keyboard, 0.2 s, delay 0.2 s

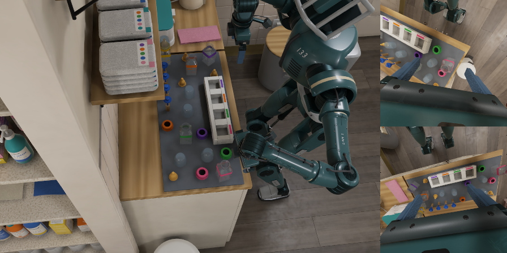R 185 1061 984, 0 100 0, 9 0 -100, 110. L 193 1206 630, -3 94 35, 27 35 -90, 110. Base. Camera 2290, 1 85 52, 100 -1 0

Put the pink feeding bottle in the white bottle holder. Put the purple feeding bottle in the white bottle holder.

L> a10 r3 w6 k3 e1
